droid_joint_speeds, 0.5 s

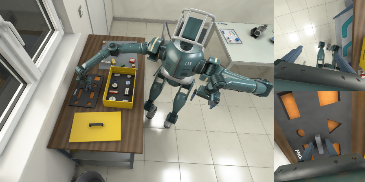R joints 81 66 -93 47 -85 79 138, 462 -621 37, 0 0 -100, -38 92 0, 41. L joints 134 56 -101 115 -57 103 -120, 348 231 323, 0 0 -100, 0 -100 0, 110. Torso joints 349. Base. Camera 967 81 1107, -52 -24 -82, -47 88 4

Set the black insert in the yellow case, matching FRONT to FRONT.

[-0.01, 0.00, 0.00, -0.01, 0.00, -0.01, -0.01, 0.99, 0.00, 0.00, 0.00, 0.00, 0.00, 0.00, 0.00, 0.00, 0.000, 0.000, 0.000, 0.000]
